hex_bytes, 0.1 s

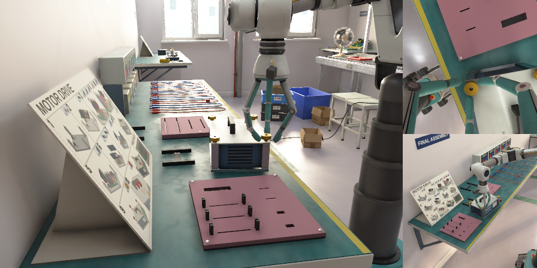R 163 262 760, 0 100 0, -76 0 65, 34, tips 0 -24 200, 20 12 199, -20 12 200. Base. Camera 361, 0 32 95, 100 1 0

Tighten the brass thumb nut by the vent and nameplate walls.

7FE809800800800524CE9800800800800800800800800800800800800
